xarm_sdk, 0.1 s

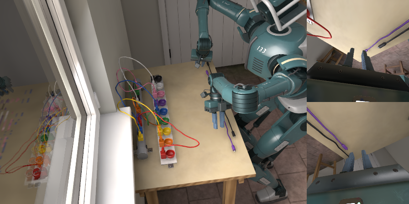R 334 -264 88, 4 -45 -89, 97 -20 15, 24. L 342 223 94, 5 49 -87, -93 -29 -22, 24. Base. Camera 601 1213 1182, 1 -74 -67, -99 9 -11
right.set_servo_cartesian([333.9, -264.1, 88.2, 170.5, 25.3, 73.9])
right.set_gripper_position(182)
left.set_servo_cartesian([341.5, 223.4, 93.8, -165.8, 25.8, -66.1])
left.set_gripper_position(182)
base.move(0.0, 0.0, 0.0)

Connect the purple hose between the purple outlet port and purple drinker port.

right.set_servo_cartesian([310.8, -267.3, 87.6, 172.9, 32.6, 78.6])
left.set_servo_cartesian([314.9, 254.1, 90.2, -168.9, 33.1, -72.6])
base.move(0.2, 0.0, 0.0)
